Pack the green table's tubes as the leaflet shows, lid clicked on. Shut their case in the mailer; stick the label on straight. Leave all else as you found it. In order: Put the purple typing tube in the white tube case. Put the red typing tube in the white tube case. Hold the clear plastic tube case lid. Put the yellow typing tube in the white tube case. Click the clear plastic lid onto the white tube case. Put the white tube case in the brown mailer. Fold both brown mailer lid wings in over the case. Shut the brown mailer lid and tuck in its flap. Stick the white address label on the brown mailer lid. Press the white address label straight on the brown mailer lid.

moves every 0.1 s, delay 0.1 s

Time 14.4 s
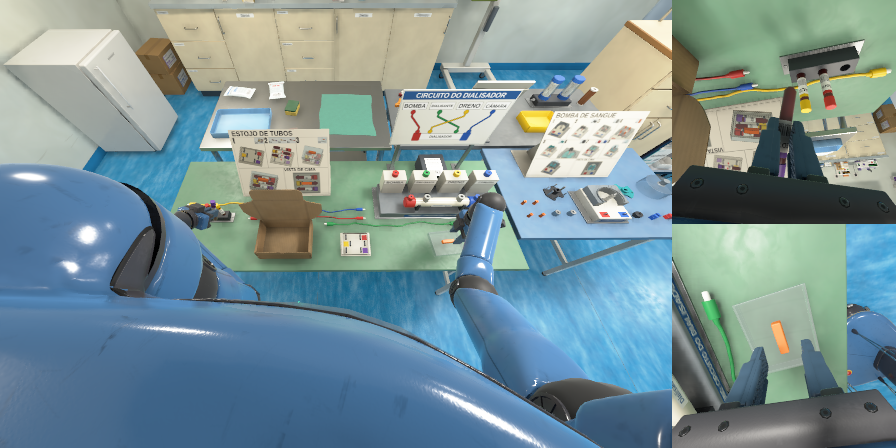C562 R618704343500600500501500400040e580637273 L384686360507575566408480533015e439652271

L552501488488512509500
L553502490488512509500
L553503491489512508500
L553503492489511508500
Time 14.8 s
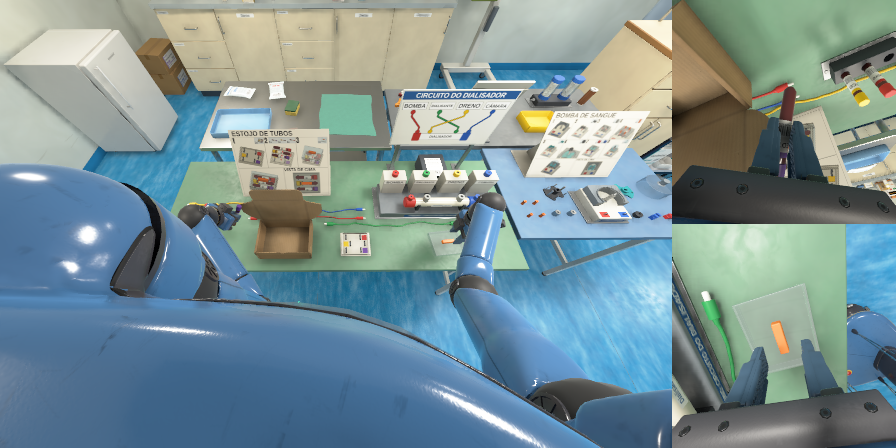C562 R618704343500600500501500400040e580637273 L407687355505586550418474552015e449653264

L552504493490511508500
L552504494490511508500
L552504494489510508500
L552505495490510508500
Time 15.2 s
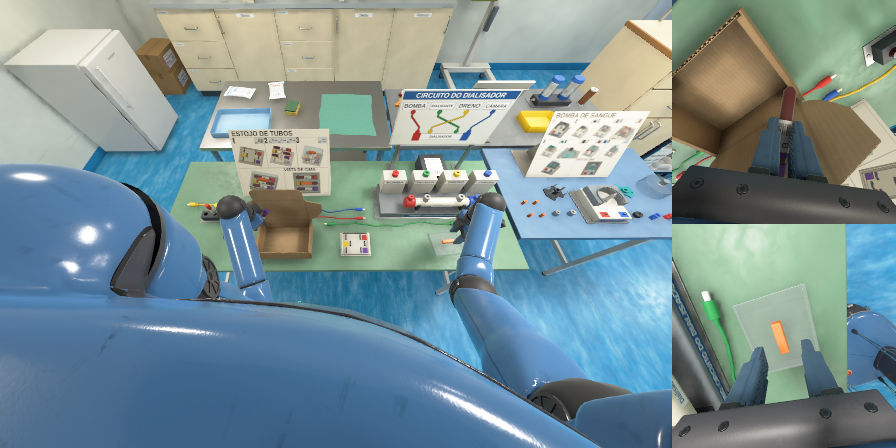C562 R618704343500600500501500400040e580637273 L430688353500594535432474568015e453654258

L552506495490510507500
L551507495490510507500
L551507495490510507500
L551507495489510508500
